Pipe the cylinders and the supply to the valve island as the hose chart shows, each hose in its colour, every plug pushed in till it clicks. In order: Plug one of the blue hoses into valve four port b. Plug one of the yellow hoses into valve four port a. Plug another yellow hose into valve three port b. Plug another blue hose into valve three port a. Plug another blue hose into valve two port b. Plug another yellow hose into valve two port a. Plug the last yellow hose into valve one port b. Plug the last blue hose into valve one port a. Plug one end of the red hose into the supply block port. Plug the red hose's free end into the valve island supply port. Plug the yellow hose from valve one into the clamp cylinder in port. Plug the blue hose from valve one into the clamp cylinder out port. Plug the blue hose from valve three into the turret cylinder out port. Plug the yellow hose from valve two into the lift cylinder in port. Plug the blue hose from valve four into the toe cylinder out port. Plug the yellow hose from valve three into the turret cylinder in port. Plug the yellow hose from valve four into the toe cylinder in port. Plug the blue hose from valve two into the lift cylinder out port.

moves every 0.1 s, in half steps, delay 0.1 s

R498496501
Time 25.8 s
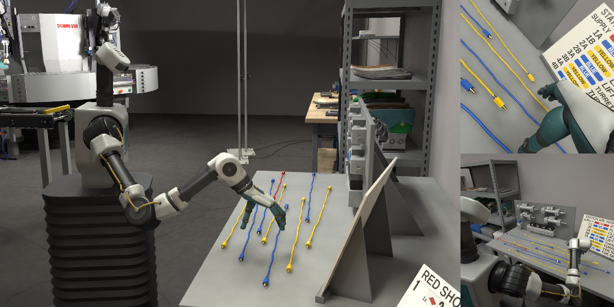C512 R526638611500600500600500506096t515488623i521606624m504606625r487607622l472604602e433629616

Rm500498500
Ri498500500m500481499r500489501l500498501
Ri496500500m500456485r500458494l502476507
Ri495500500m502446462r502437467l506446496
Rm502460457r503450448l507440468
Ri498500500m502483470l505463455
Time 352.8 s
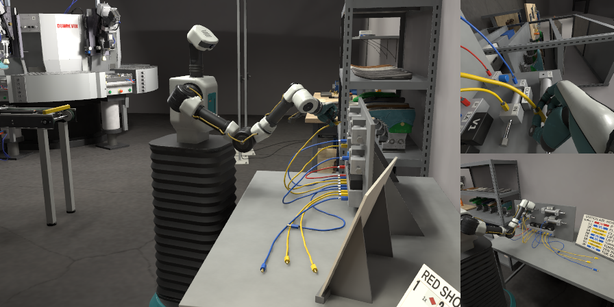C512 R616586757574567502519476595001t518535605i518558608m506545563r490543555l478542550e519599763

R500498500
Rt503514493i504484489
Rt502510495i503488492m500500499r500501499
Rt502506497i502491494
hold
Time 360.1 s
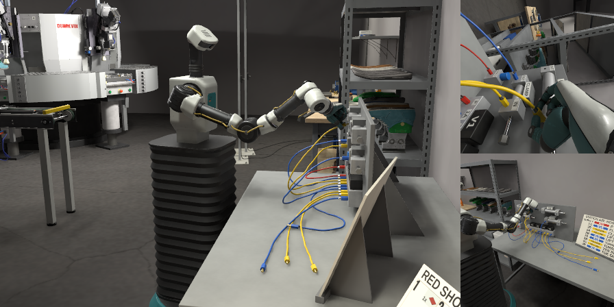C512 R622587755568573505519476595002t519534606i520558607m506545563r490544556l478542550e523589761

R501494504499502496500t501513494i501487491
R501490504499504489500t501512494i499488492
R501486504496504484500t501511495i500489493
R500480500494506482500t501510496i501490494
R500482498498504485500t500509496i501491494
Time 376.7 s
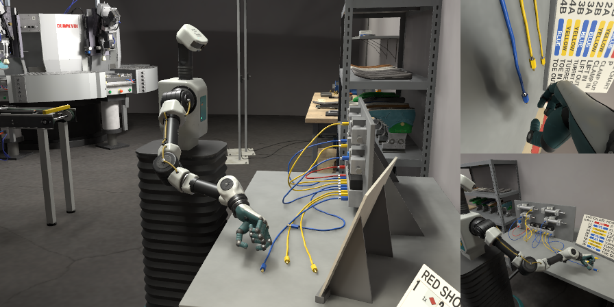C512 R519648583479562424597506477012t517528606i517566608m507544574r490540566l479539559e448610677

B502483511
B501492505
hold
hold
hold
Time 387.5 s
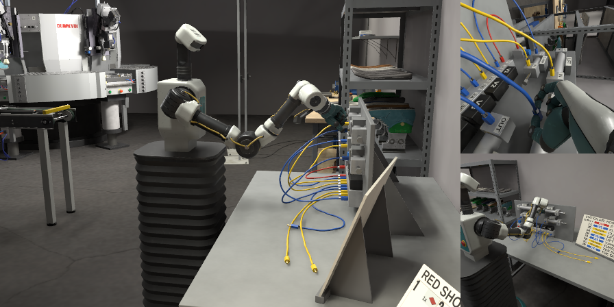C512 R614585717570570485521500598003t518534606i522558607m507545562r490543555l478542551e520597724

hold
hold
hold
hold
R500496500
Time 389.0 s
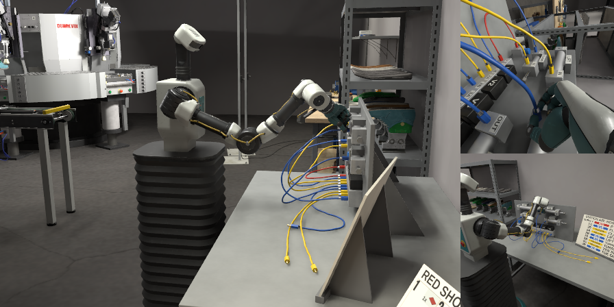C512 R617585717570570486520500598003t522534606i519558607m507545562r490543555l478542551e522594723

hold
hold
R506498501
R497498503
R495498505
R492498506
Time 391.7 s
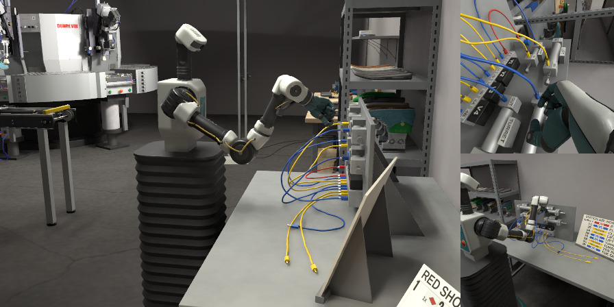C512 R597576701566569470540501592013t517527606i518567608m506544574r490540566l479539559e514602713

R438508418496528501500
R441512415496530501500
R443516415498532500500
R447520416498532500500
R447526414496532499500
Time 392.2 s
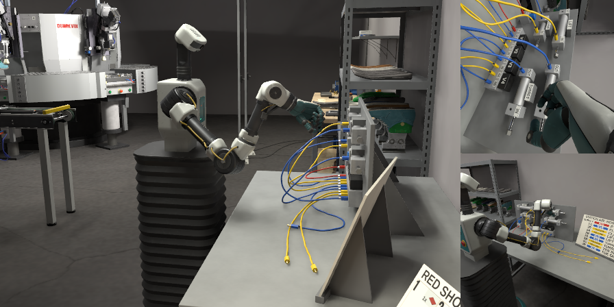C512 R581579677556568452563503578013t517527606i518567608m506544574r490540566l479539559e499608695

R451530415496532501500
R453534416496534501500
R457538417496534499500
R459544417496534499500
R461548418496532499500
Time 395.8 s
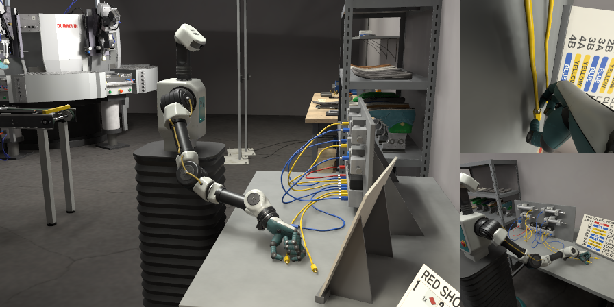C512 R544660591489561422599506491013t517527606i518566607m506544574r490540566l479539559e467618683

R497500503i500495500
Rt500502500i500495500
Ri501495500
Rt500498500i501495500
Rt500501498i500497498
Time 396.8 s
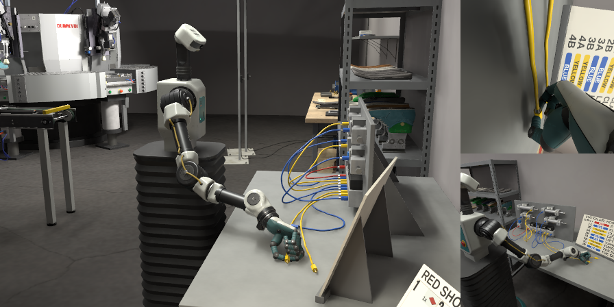C512 R544660591489561422599506491003t518534606i518559607m506544571r490540563l479540556e467618683

Rm500500497r500500497l500500498
Ri504482488m500500497r500500497l500500498
hold
Rt502520487m500500497r500501497l500501498
hold
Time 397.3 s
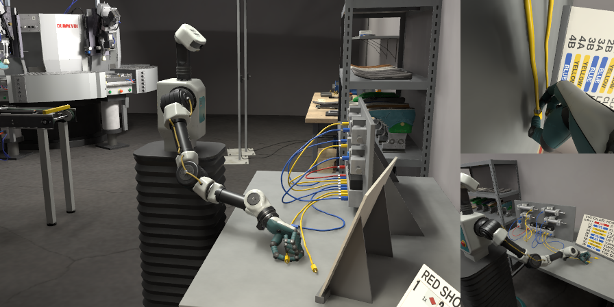C512 R544660591489561422599506491002t518534606i518559607m506544566r490540559l479540553e467618683

Rm500500497l500501498
hold
Rm500501498r500501499l500501499
hold
R498498501
R498490501r499502499
R498482501
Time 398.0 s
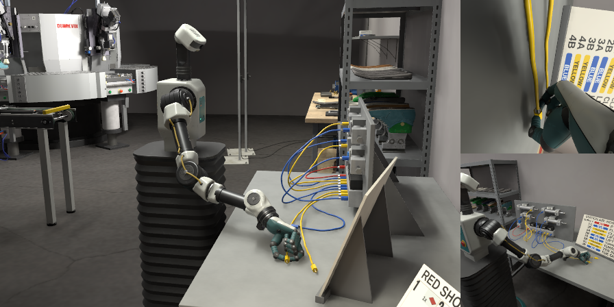C512 R544660591489561422599506491003t518534606i518559607m506545562r490542556l478542551e467618683

R500472502t502518488i504483489
R502466507500496500500t501514492i503487493r500501499l500500499
R504460516500492500500t500509494i502491495m500501499
R508456527500488500500t500508495i500491496
R513458536502486500500
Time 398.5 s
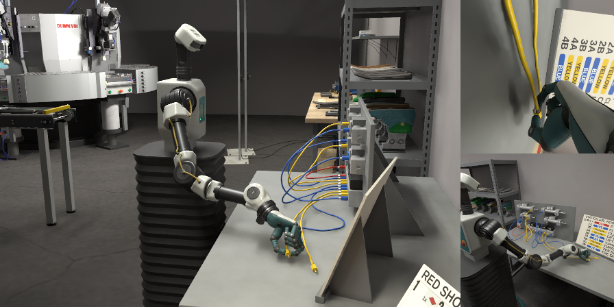C512 R545653593492562422600506495003t518534606i521559608m506545562r490544555l478542550e462617681

R519456546502480500500i500492496m500500501
R526454558502474500500
R528452567504468501500t502510495i502491495r500500501l501500501
R533450572504464501500t501512493i502489493
R533454572504462499500t502514492i503487492
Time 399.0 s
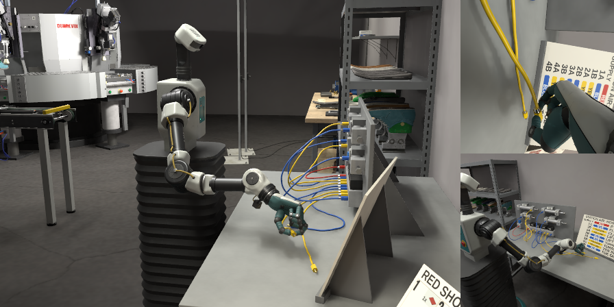C512 R551643605507563422599507514003t518534606i519559608m506546562r490544555l478542550e456616679

R533458572504462499500t502516491i503485491
R534458570504462499500t502518489i504483489
R534460569506462501500t502520488i504482488
R535462567506462501500
R535462567504460499500
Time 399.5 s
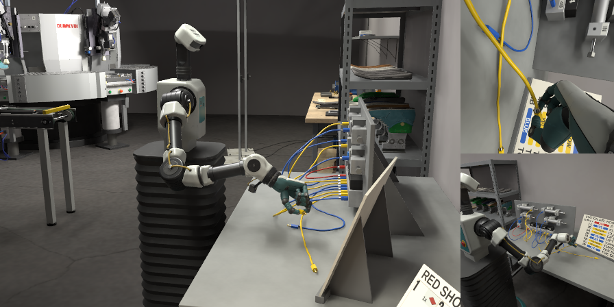C512 R561633624532565431588506546003t518534606i518559608m506546562r490544556l478542551e453613675

R535464567504460499500
R535466567504462501500
R539464568504462501500
R539464568504462499500
R540466568506460500500
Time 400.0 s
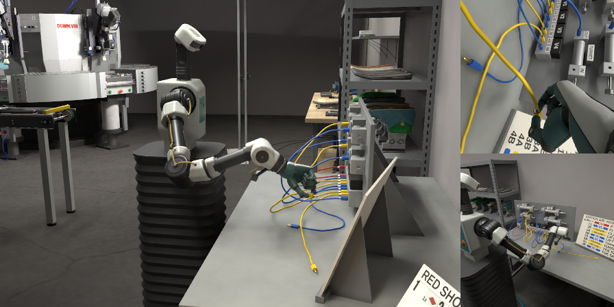C512 R571625641553567448567505574003t518534606i519559608m506546562r490544556l478542551e459611674

R544466571506460501500
R547464574504462501500
R552464579504464501500
R556466578504464501500
R560468573504468501500
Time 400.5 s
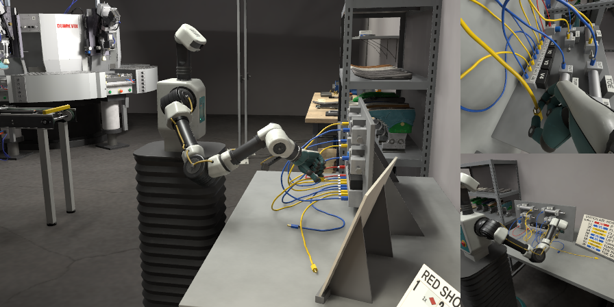C512 R583617661567569472537502593003t518534606i519559608m506546562r490544556l478542551e477611680

R559476560502476500500
R558486541502488500500t502516490i503485490r500500499
R544492523500496500500t501513493i502487493
R520494511t501508495i501492495m500500499l500500499
hold
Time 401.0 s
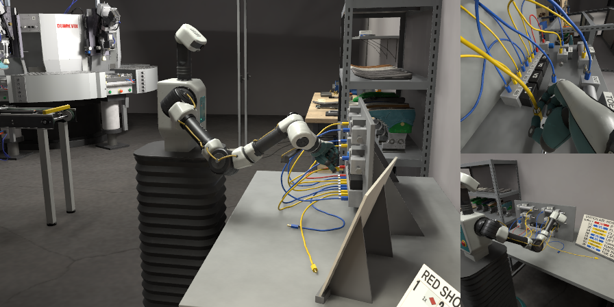C512 R599612675570570486520500598003t518534606i518559608m506546562r490543556l478542551e498606691

hold
Rm500499501l500500501
hold
R501496502
R513496499500500494500
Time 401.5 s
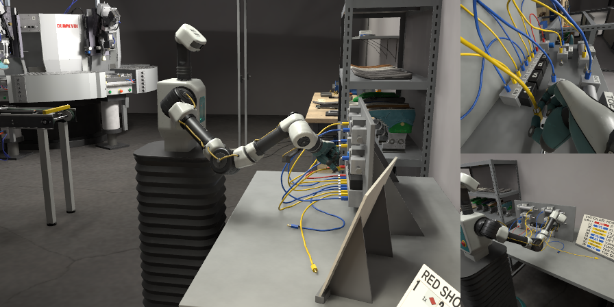C512 R599612675570569485520500598003t518534606i518559607m506545563r490543555l478542551e498606691

R523494498499500489500
R521494497
R515494500
R510496501
R508496502
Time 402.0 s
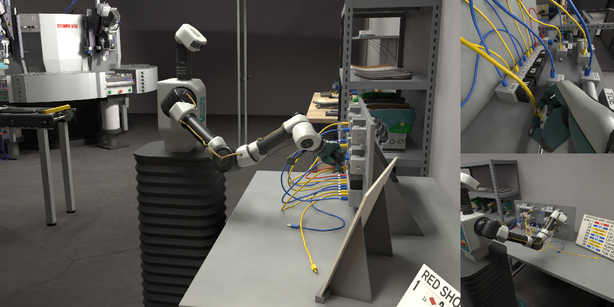C512 R604612674574566485520500598003t518534606i518559607m506545563r490543555l478542551e501604692

R504496501
hold
R500496502t500509495i502490495
Rt500512494i502488494
Rt501513493i503487493
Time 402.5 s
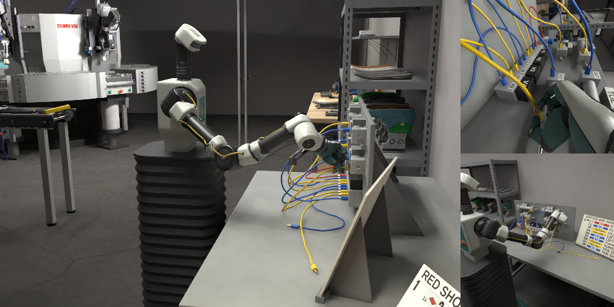C512 R605612673574566485520500598003t518534606i518559607m506545563r490543555l478542551e502603693

R501492502
R502490500t501512494i502488493
R503492505500500498500t500511494i497490494
Rt501510495i496491495
Rt501509496i498491495
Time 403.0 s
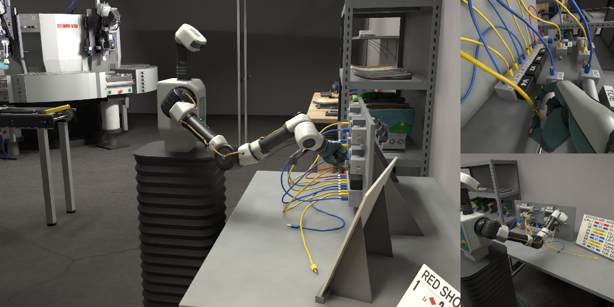C512 R605611673574566485520500598002t518534606i523558607m506545563r490543555l478542551e502603693

Ri501491495
Rt501508496i501492496
hold
R502494500t501510495i501490495r500500501
R504494501t502517490i503485490m500500501r500499501
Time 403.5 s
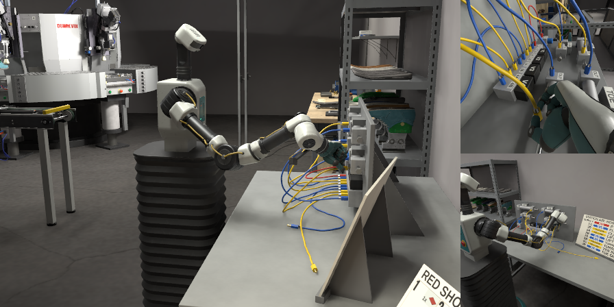C512 R606611673574566485520500598003t519534606i519558608m506545563r490543555l478542551e502603693

R506494500t502520488i504482488
R511494499t501521487i504480487
R513494499m500500499r500501500
R515494500
R518496501i504480487
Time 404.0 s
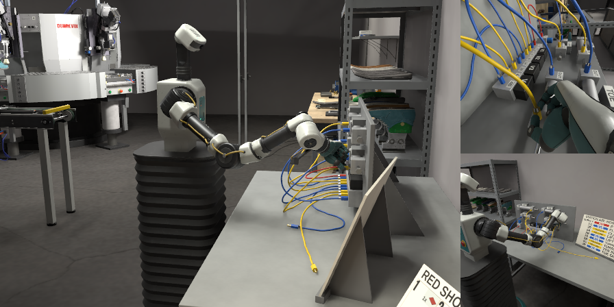C512 R607611673574566485520500598003t520534606i519558608m506545563r490543556l478542551e504601693

R521496499
R520496501
R518496501
R516498500
hold
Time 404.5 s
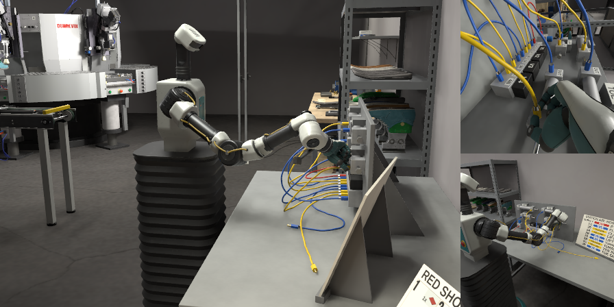C512 R609611673574566485520500598003t520534606i518558608m506545563r490543556l478542551e506599694

hold
R515498500500502502500
hold
hold
R506498501
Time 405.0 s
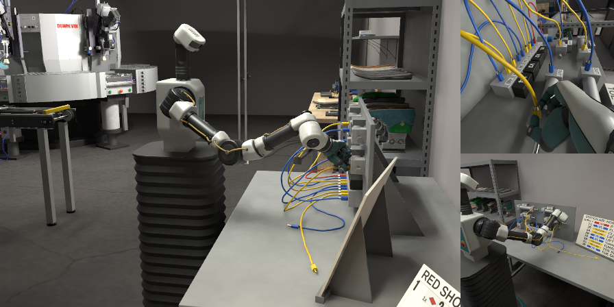C512 R609611673574565485520500598003t521534606i518558608m506545563r490543556l478542551e507599694

R497498503
R493498504
R490498506
R490498506
hold
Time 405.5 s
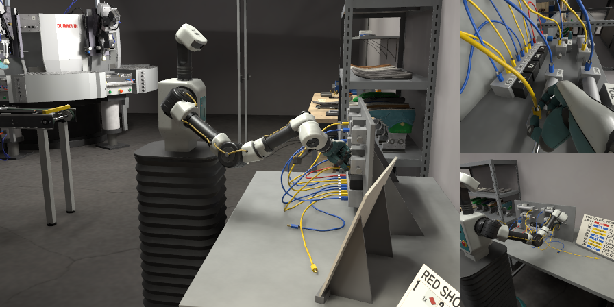C512 R609611673574565485520500598003t520534607i518558608m506545563r490543556l478542551e505600694

hold
hold
R497496505t500512494i502489494
R499496504t501500500i500499500
R501496504t501498500i500502500
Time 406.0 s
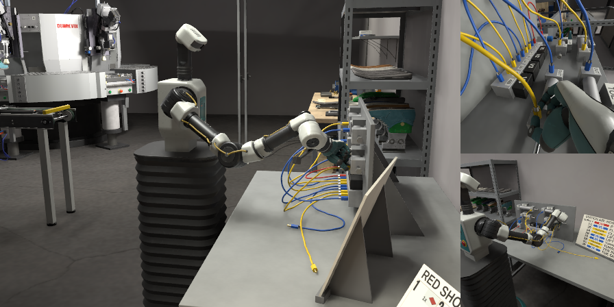C512 R609611673574566485521500598003t519534607i518558609m506545563r490543556l478542551e505600694

Rt500495501i499504500
R500498502t499492500i499510499m500499503r500499502l500499501
Rt498492500i499508499m500499507r500497504l501498505
Rt499498499i500504499m500499508r500499503l500499503
R497494503t499502499m500500506r500497505l501498503
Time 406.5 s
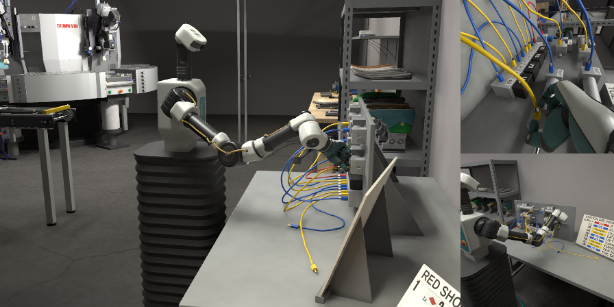C512 R609611673574566485520500598016t518524607i517567608m506543569r490541560l478540555e505600694

R486482505504506501500m500500505r500497505l501498503
R474468506506512501500r500498505l501499503
R464456503509518504500r500500502
R463450501511522505500r500501501l500500502
R462446496515528506500r500501501
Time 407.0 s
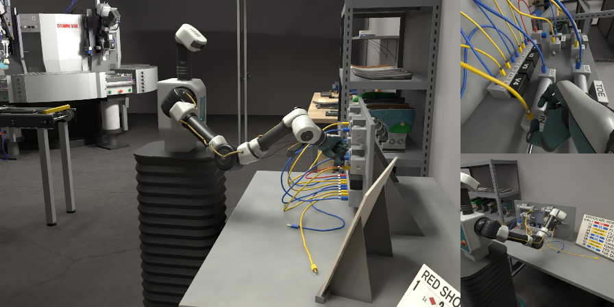C512 R603604673571568481530495595013t518527606i518567608m506543574r490539565l479539558e502603692

R458444494517532506500
R459442490517532506500
R462448486517532506500
R466450481517534506500
R467454477517534506500
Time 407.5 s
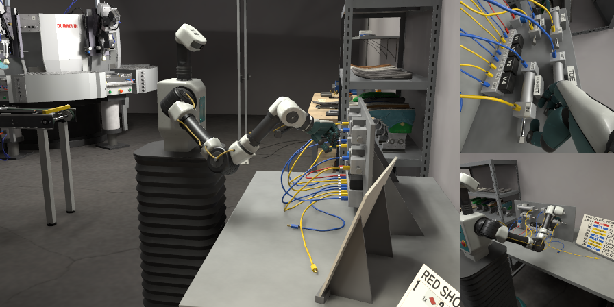C512 R593591669560575473556484581013t517527606i518567608m506543574r490540566l479539559e496605688

R469464469517532506500
R471474462517532506500
R476496457516534508500
R487516455516534508500
R494534457517534506500
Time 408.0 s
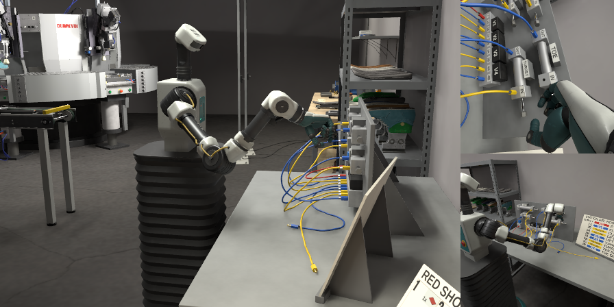C512 R586587659546584469579478557013t517527606i518567608m506543574r490540566l479539559e492602682

R499540463517532506500
R501544463517532506500
R503544464517534506500
R502550461517534506500
R501550457515532506500
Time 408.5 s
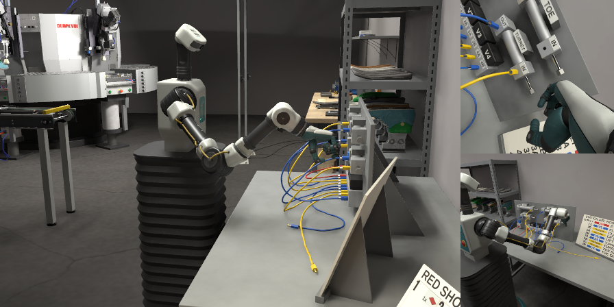C512 R586601647530592473594476524013t517527606i518567608m506543574r490540566l479539559e491605684

R495548445515532508500
R490542442515530506500
R491524461507520504500
hold
R499494504500500500500
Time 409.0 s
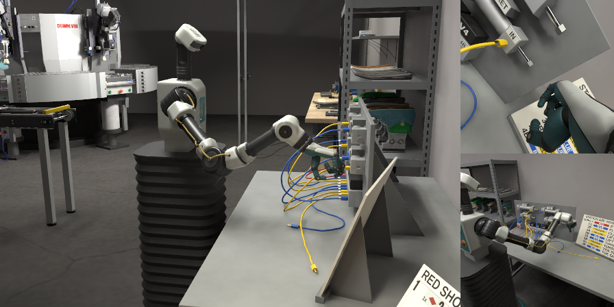C512 R584610636520595477598480502013t517527606i518567608m506543574r490540566l479539559e491604683

hold
hold
B501500499
B505496489
B512489472
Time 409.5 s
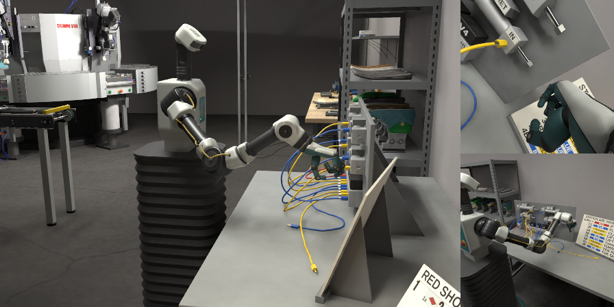C512 R583610634520595477598480501013t517527606i518567608m506543574r490540566l479539559e491604682

B518482455
B522479447
B521480448
B517484460
B510491477
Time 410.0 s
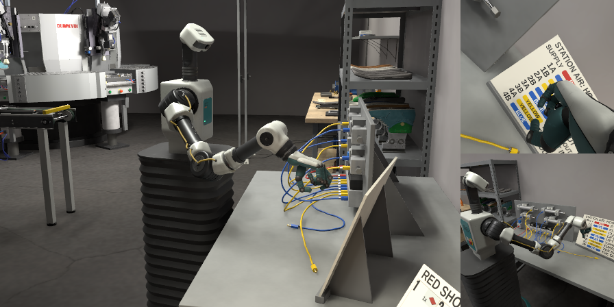C512 R565611603516595475597480485013t517527606i518567608m506543574r490540566l479539559e482604667

hold
R497490512498500500500
R498494508
hold
hold
